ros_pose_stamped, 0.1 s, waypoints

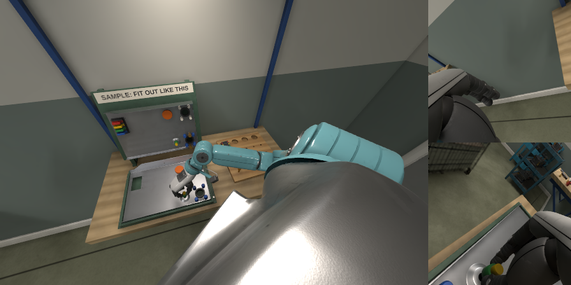R 346 -177 58, 0 2 -100, 40 92 2, 6, tips 15 31 124, 16 59 126, 7 45 63. L 362 302 255, 0 0 -100, -100 0 0, 96, tips 15 12 123, 21 -106 124, 4 -106 125. Base. Head -50 46. Camera 84 -62 633, 45 -53 -72, -76 -65 0
right_pose: {position: {x: 0.3460, y: -0.1769, z: 0.0581}, orientation: {x: -0.204, y: -0.979, z: -0.008, w: 0.000}}
right_gripper: {position: 0.0064}
right_thumb: {thumb_x: 0.0150, thumb_y: 0.0306, thumb_z: 0.1243}
right_index: {index_x: 0.0157, index_y: 0.0586, index_z: 0.1259}
right_middle: {middle_x: 0.0066, middle_y: 0.0453, middle_z: 0.0626}
left_pose: {position: {x: 0.3616, y: 0.3020, z: 0.2548}, orientation: {x: 0.707, y: -0.707, z: -0.001, w: 0.001}}
left_gripper: {position: 0.0960}
left_thumb: {thumb_x: 0.0152, thumb_y: 0.0120, thumb_z: 0.1231}
left_index: {index_x: 0.0212, index_y: -0.1057, index_z: 0.1242}
left_middle: {middle_x: 0.0041, middle_y: -0.1062, middle_z: 0.1253}
base: {forward: 0.0000, left: 0.0000, turn_left: 0.000}
head: {pan: -0.869, tilt: 0.804}

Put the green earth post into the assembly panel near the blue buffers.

right_pose: {position: {x: 0.3468, y: -0.1771, z: 0.0562}, orientation: {x: -0.205, y: -0.979, z: -0.009, w: 0.000}}
right_gripper: {position: 0.0000}
right_thumb: {thumb_x: 0.0169, thumb_y: 0.0473, thumb_z: 0.1196}
right_index: {index_x: 0.0187, index_y: 0.0417, index_z: 0.1200}
right_middle: {middle_x: 0.0066, middle_y: 0.0453, middle_z: 0.0624}
left_pose: {position: {x: 0.3618, y: 0.3022, z: 0.2546}, orientation: {x: 0.707, y: -0.707, z: -0.001, w: 0.001}}
base: {forward: 0.0001, left: 0.0004, turn_left: 0.001}
head: {pan: -0.865, tilt: 0.804}
